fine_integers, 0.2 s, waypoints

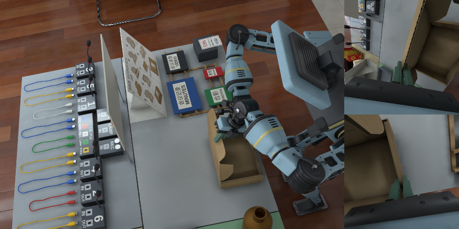R 463 -75 834, 13 -1 -99, -3 -100 1, 9. L 583 81 1050, 51 0 -86, -86 1 -51, 3. Base. Camera 773 825 2407, -2 -56 -83, -98 18 -10
46320,-7472,83405,31227,-417,2080,855,58293,8109,105025,-19130,19301,-5180,262,0,0,0

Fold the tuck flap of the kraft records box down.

46261,-7453,83105,31194,-312,2056,0,59161,8178,104432,-17493,17614,-7364,29,3,-12,-1
